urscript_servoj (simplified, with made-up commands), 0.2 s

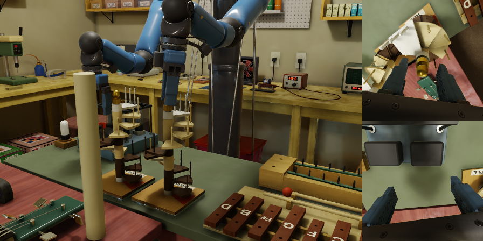R joints -3 32 81 0 -113 3, 610 -188 185, 0 0 -100, 0 100 0, 94. L joints -1 57 51 5 -104 -47, 734 183 283, 7 -8 -99, 77 64 0, 50. Torso joints 743. Camera 1472 629 461, -84 -47 -26, -49 87 0
right: servoj([-0.0527, 0.5579, 1.4118, -0.0003, -1.9698, 0.0525])
right: rq_move(0)
left: servoj([-0.0240, 0.9959, 0.8936, 0.0807, -1.8137, -0.8262])
left: rq_move(119)
set_torso([0.743])

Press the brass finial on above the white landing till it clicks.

left: servoj([-0.0275, 1.0194, 0.9140, 0.0812, -1.8570, -0.8194])
